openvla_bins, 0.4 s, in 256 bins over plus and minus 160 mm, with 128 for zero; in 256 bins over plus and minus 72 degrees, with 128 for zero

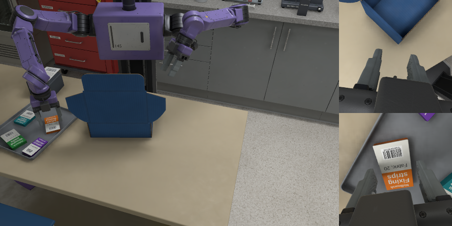R -490 27 1249, -1 76 65, -93 24 -29, 68. L -6 -172 1229, -46 84 30, -56 -54 63, 44. Base. Camera 1716, 0 -76 -64

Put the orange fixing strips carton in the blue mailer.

128 136 134 128 128 128 176 128 128 128 128 128 128 120 128 128 128
